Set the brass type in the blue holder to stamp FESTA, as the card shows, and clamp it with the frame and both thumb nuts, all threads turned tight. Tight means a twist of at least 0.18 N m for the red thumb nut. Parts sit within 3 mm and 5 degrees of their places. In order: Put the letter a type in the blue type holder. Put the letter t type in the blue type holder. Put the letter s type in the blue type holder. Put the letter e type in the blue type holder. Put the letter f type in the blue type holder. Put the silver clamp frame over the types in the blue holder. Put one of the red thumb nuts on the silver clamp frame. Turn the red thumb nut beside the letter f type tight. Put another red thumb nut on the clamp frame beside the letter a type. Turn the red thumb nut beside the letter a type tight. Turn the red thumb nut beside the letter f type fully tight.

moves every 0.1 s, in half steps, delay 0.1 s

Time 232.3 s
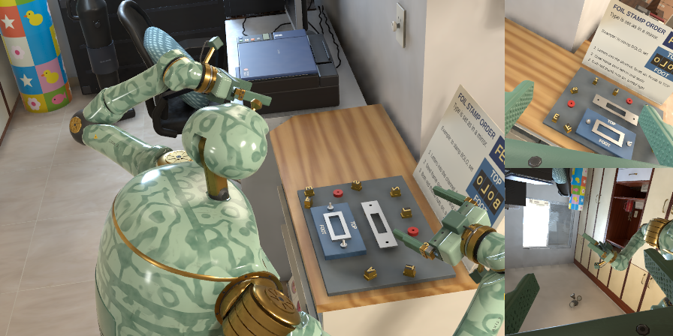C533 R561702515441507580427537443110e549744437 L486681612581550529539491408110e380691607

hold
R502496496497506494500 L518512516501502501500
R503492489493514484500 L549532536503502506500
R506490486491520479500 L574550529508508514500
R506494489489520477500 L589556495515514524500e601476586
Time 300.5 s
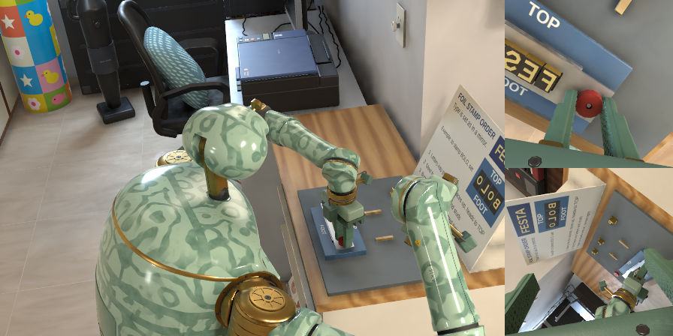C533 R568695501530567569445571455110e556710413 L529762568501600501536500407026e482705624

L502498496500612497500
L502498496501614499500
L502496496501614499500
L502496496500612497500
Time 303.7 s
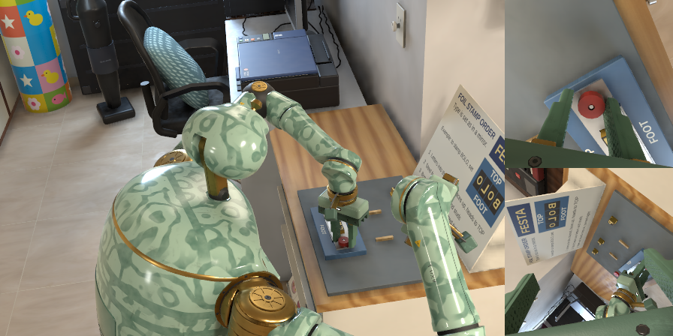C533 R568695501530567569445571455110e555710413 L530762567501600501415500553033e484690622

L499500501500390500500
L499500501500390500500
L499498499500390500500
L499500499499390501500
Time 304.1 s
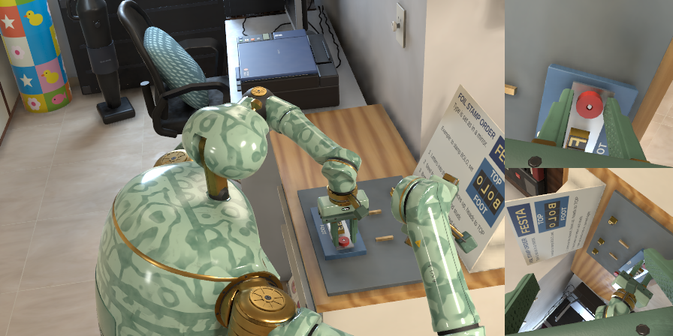C533 R568695501530567569445571455110e555710413 L530762567501600501403501474033e483694623

L499500501499390501500
L499500501500390500500
L499500499500392500500
L499500499500392500500
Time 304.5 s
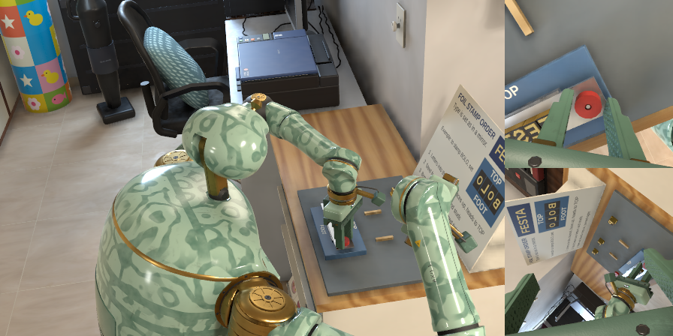C533 R568695501530567569445571455110e555710413 L530762567501600501453501411033e483699624

L499498501500390500500
L499498501500390500500
L499500501500390500500
L499500501499390501500
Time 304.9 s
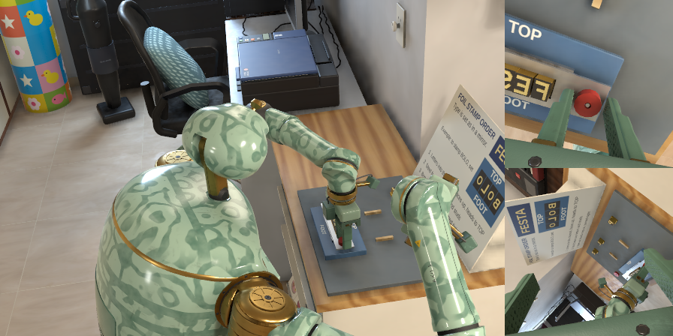C533 R568695501530567569445571455110e555710413 L530762567501600501533500405033e482705624

L499500499499390501500
L499500499500392500500
L500500500500392500500
L499500501500390500500
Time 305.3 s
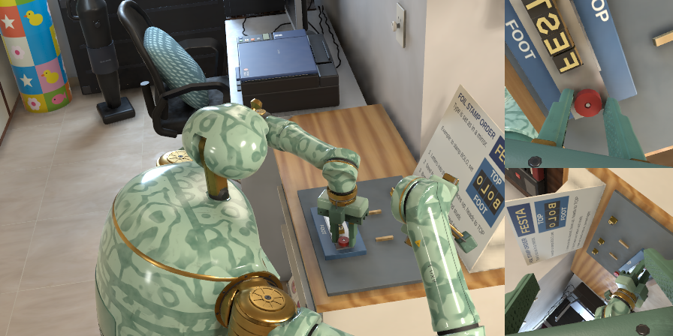C533 R568695501530567569445571455110e555710413 L530762567501600500591499459033e482711624

L499500501500390500500
L499500499500392500500
L499500499499392501500
L497500500499398501500
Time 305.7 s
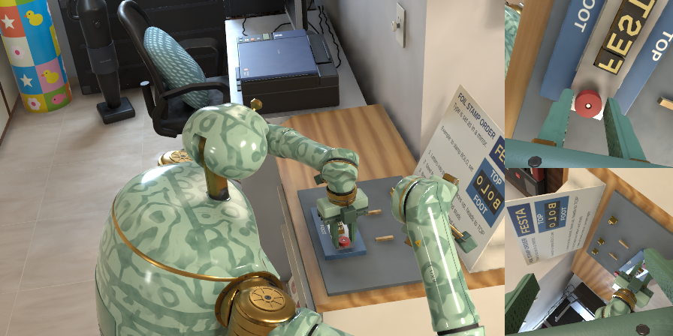C533 R568695501530567569445571455110e555710413 L530762567502600501592498539033e481717623

L499500501501436501500
L500498500501476501500
L499498499500496500500
L499500499500500500467
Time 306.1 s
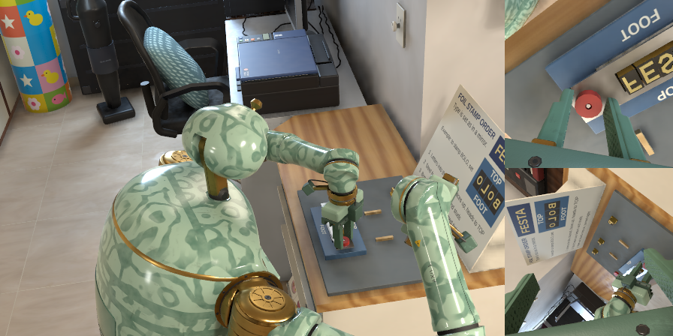C533 R568695501530567569445571455110e555710413 L530762567501600501563499578033e482721622

hold
hold
hold
L500498500500508500500
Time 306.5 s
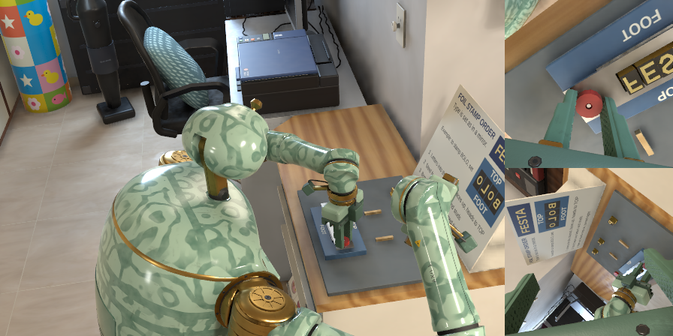C533 R568695501530567569445571455110e555710413 L530762567501600501562499578026e482721621

L500498500500548500500
L500498500500588500500
L500498500499608499500
L500498500500612497500
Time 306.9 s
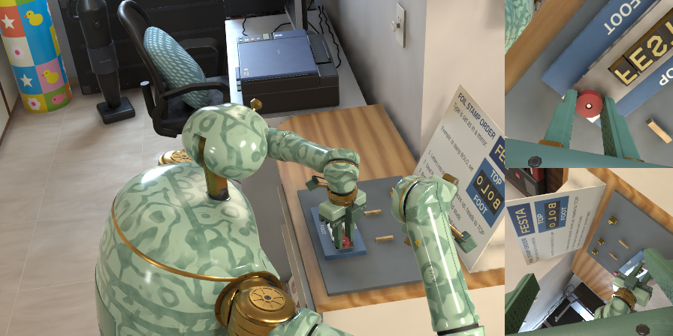C533 R568695501530567569445571455110e555710413 L530762567501600501585499553026e482718622

L500498500501612499500
L500498500501612499500
L500498497501612499500
L500498497500612497500
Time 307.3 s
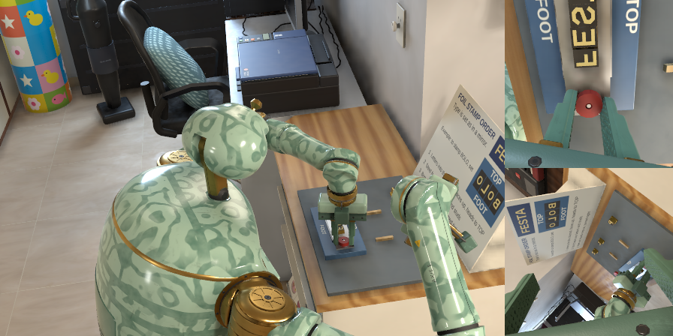C533 R568695501530567569445571455110e555710413 L529762567501600500596499473026e482711623

L500498497500612497500
L500498497500612497500
L500498497500612497500
L500498497499612499500
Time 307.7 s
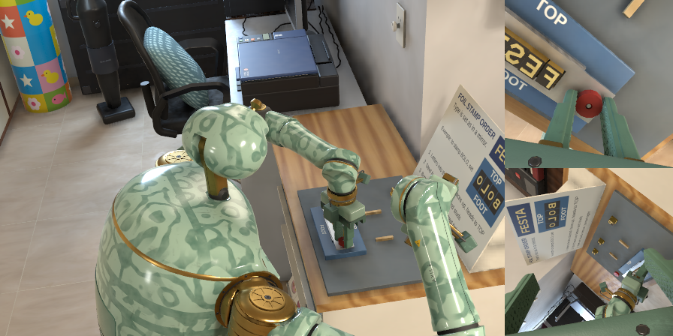C533 R568695501530567569445571455110e555710413 L529763568501600501544500410026e482705624

L500496497500612500500
L502496496500612497500
L502496496500614497500
L502496496500614497500
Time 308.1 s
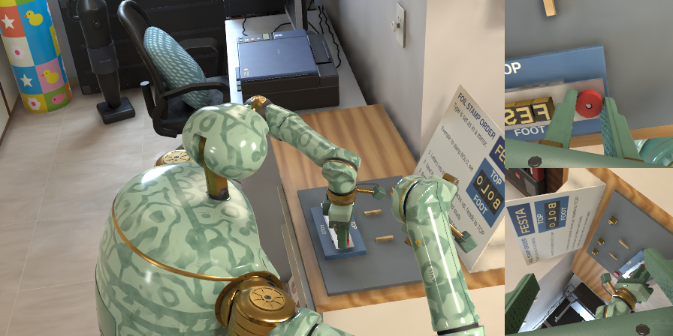C533 R568695501530567569445570455110e555710413 L529763568501600501463501407026e483700624

L502496496501612499500
L502496496500612497500e504470496
L502496496500612497500
L502496496500612497500
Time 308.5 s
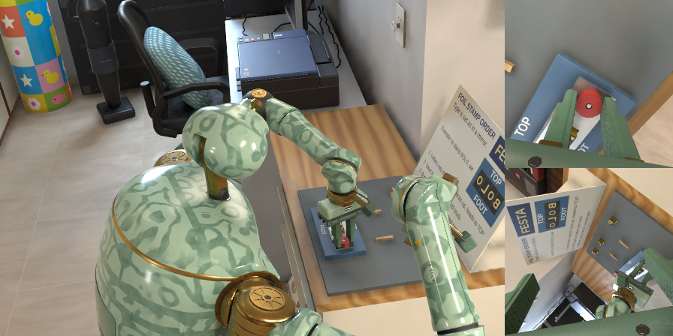C533 R568695501530567569445571455110e556710413 L529763568501600501406501465026e483695623

L503496494500612497500
L503496494500612497500
L503496494500614497500
L503496494499614496500
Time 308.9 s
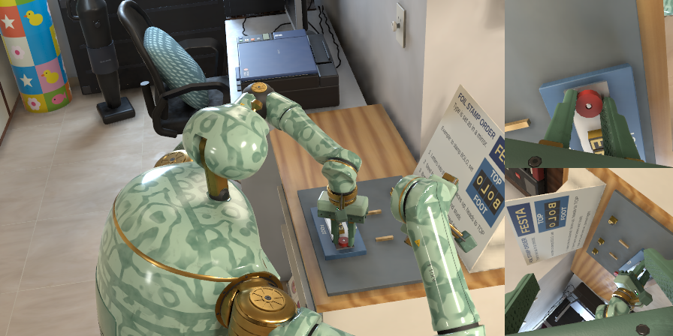C533 R568695501530567569445571455110e556710413 L529763568500600501411500546026e484690622

L503496494499612496500
L503496494499612496500
L503496494500614497500
L503496494500606497500
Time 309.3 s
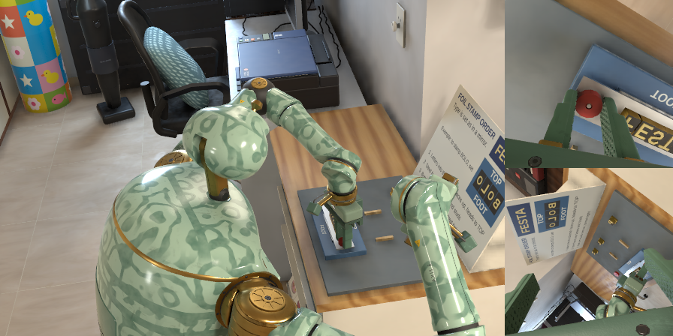C533 R568695501530567569445571455110e556710413 L529763568500600501474499597026e484686621

L503496494500566497500
L503496494500524497500
hold
hold
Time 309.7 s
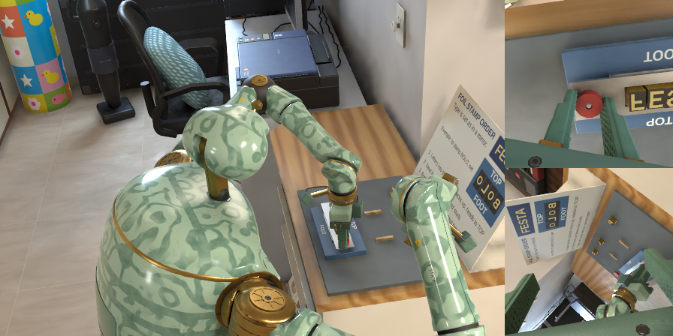C533 R568695501530567569445570455110e556710413 L529763568500600501524499597026e485684620

L503496494499500499510
L503496494499500499507
hold
hold
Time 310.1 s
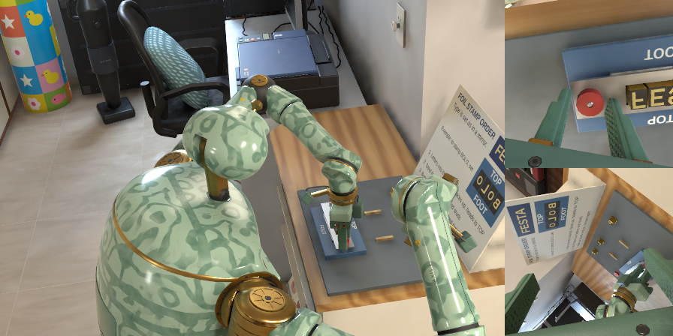C533 R568695501530567569445571455110e556710413 L530763568501600501525499597034e485684620

L499498499499476499500
L499498499500436500500
L497500500500406500500
L497500500499396501500
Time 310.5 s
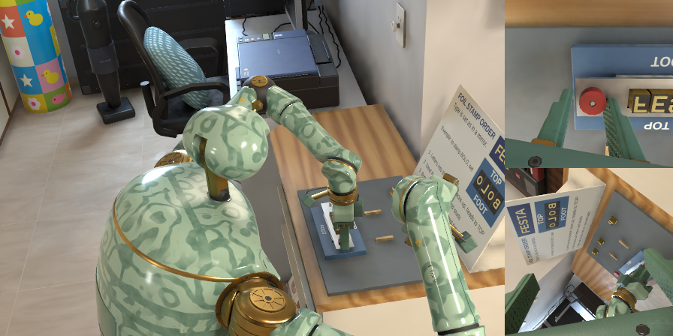C533 R568695501530567569445571455110e556710413 L530762567501600501504499600033e485685621

L497500500499396501500
L500500500499396501500
L499500499499396501500
L500498500499396501500
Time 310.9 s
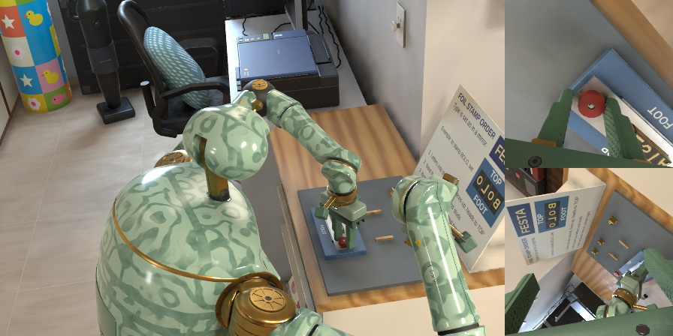C533 R568695501530567569445571455110e556710413 L530763567501600501433500574033e484689622

L497498500499396501500
L499500501500394500500
L499500501500396500500
L500500500500396500500
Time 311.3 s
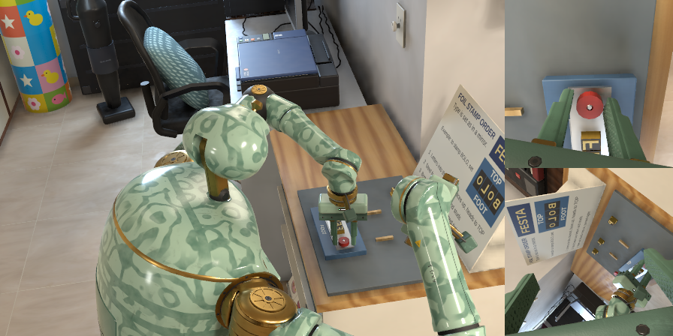C533 R568695501530567569445571455110e556710413 L530762567501600501400501505033e484693623

L499498499500396500500
L499498499499396501500e497514503
L499500501499396501500
L499500501500396500500
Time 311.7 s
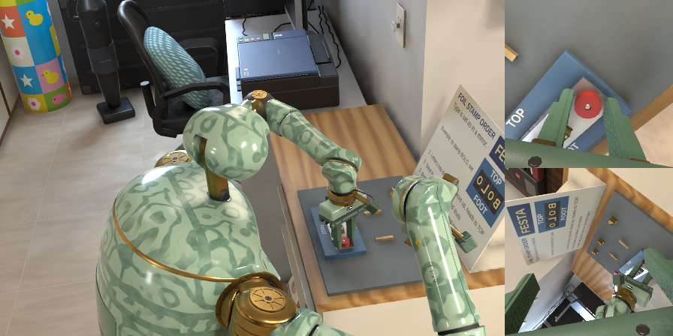C533 R568695501530567569445571455110e556710413 L530762567501600501425501434033e483697623

L497500500500396500500
L499500499500396500500
L500500500500396500500
L500498500500396500500
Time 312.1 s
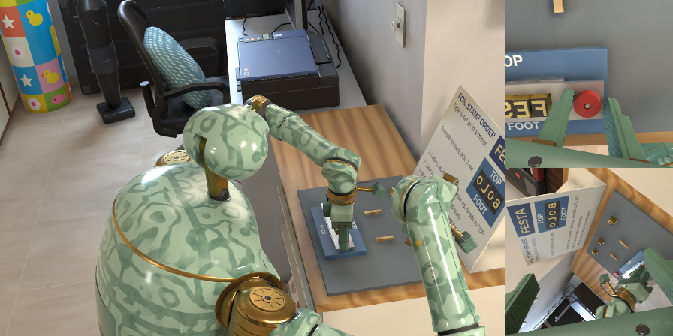C533 R568695501530567569445571455110e556710413 L530763567501600501494501400033e483701624

L499498501500396500500
L497500500500396500500
L497500500499396501500
L499500501499396501500
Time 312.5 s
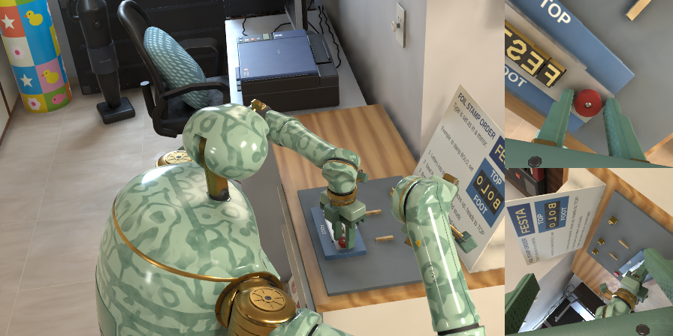C533 R568695501530567569445571455110e556710413 L530762567502600501565500424033e482706624

L499500501500396500500
L500500500500396500500
L499500499500420500500
L499500499500460500500
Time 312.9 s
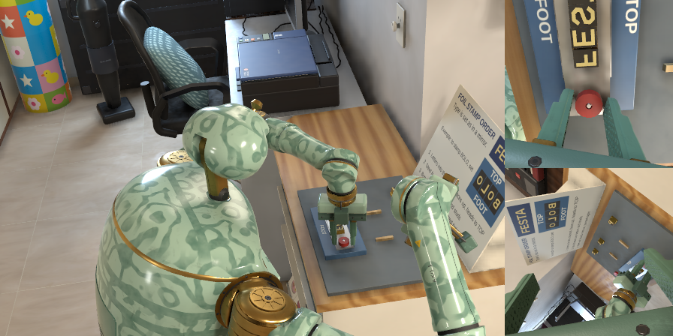C533 R568695501530567569445571455110e556710413 L530762567502600500600498492033e482712624

hold
hold
L500498500500502500467
hold
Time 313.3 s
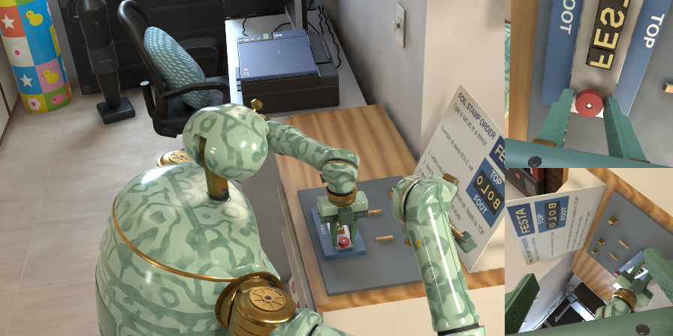C533 R568695501530567569445571455110e556710413 L530763567502600501599498510033e482714623

L500498500500500500500
hold
L500498500500524500500
L500498500500570500500
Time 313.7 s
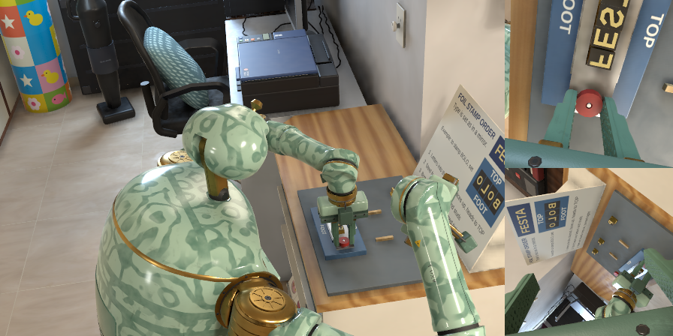C533 R568695501530567569445571455110e556710413 L530762567501600500600498508026e482714623

L500498500500600500500
L500498500501610499500
L500498500501612499500
L501498499501612499500
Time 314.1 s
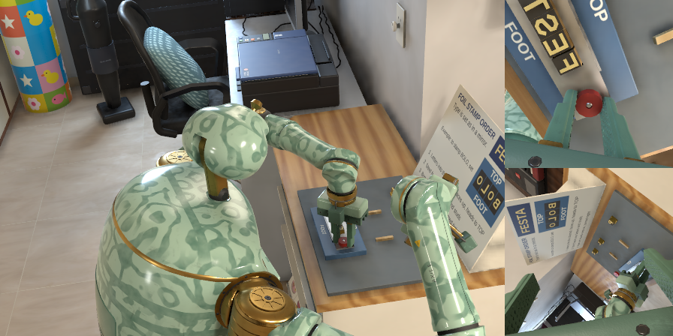C533 R568695501530567569445571455110e556710413 L529763567501600500580499439026e482709624

L501498499501612499500
L501498499501612499500
L501498499500610497500
L501498499500610497500
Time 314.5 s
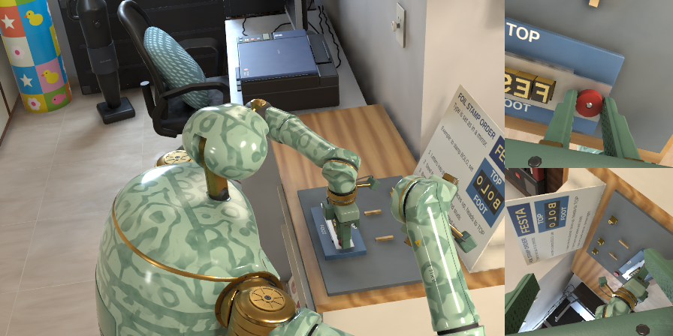C533 R568695501530567569445571455110e556710413 L529763568501600501509500400026e483703624

L503498497500612497500
L502498496500612497500
L502498496500612497500
L502498496500612497500
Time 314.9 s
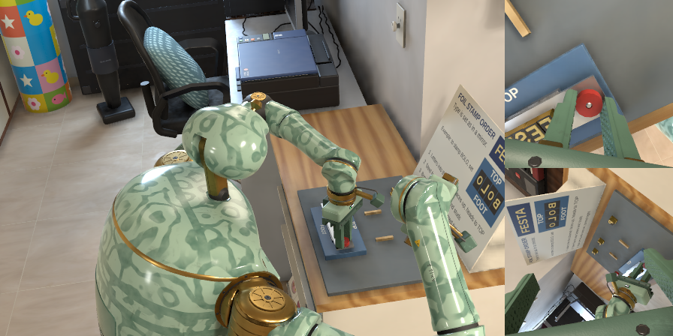C533 R568695501530567569445571455110e556710413 L529763568501600500433501426026e483698624

L502498496500612497500
L503498494502612496500
L503496494502612496500
L503496494500612497500
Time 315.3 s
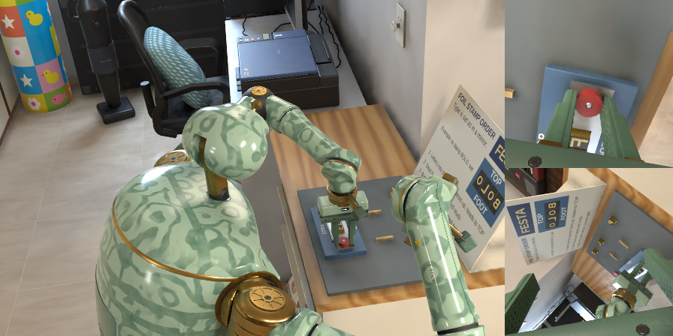C533 R568695501530567569445571455110e556710413 L529763568501600501400501500026e484694623

L502496493500612497500e502476496
L502496493500612497500
L502496493500612497500
L502496493499612499500
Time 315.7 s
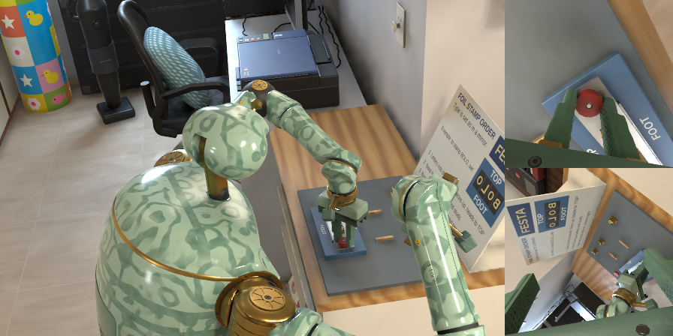C533 R568695501530567569445571455110e556710413 L529763568501600502432499573026e484689622

L502496493499588499500
L502496493499544499500
hold
hold
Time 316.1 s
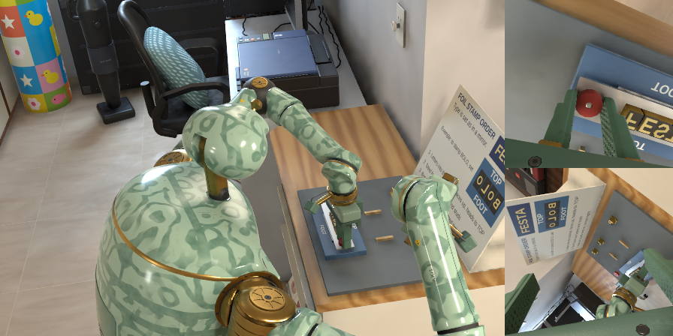C533 R568695501530567569445570455110e556710413 L529763568500600501476499597026e485686621

L502496493499500499510
L502496493499500499507
hold
hold
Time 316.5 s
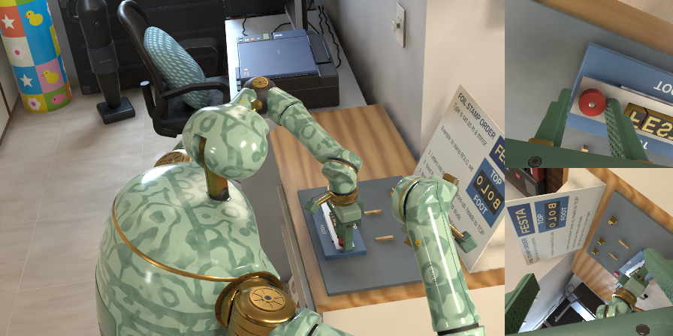C533 R568695501530566569445571455110e556710413 L530763567501600501477499597034e485686621

L499500499499494499500
L499500499499464499500
L499500499499434501500
L497500500499418501500
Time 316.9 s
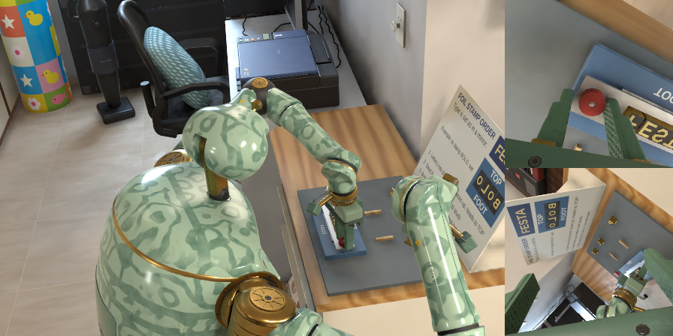C533 R568695501530567569445571455110e556710413 L530763567502600501460500592033e485687621

L499500499499414501500
L497498500499416501500
L500498500499416501500
L499500499500416500500
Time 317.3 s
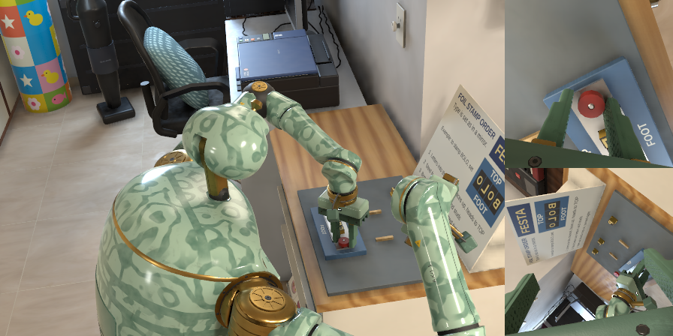C533 R568695501530567569445571455110e556710413 L530763567501600501414500551033e484690622

L499500499500422500500
L497500500500450500500
hold
hold
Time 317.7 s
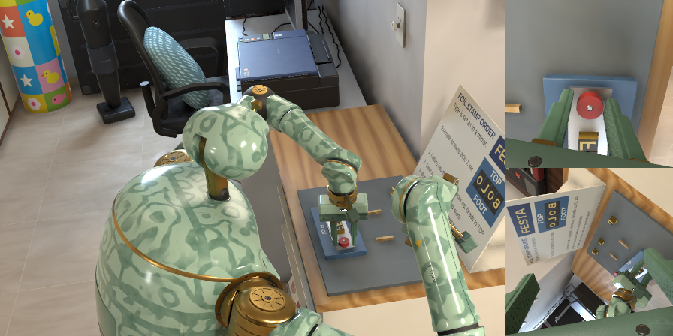C533 R568695501530567569445571455110e556710413 L530763567501600501400501507033e484692623

L499498501500502500467
hold
hold
hold
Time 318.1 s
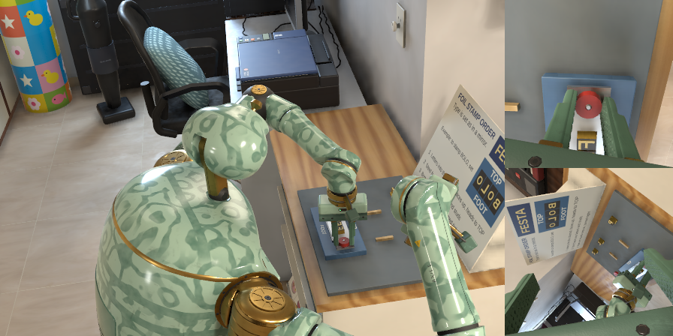C533 R568695501530566569445571455110e556710413 L529763567501600501400501508026e484692623

L501500499499506499500
L501500499499538499500
L501500499501572499500
L501498499500588497500e502476496
L504498499500586497500
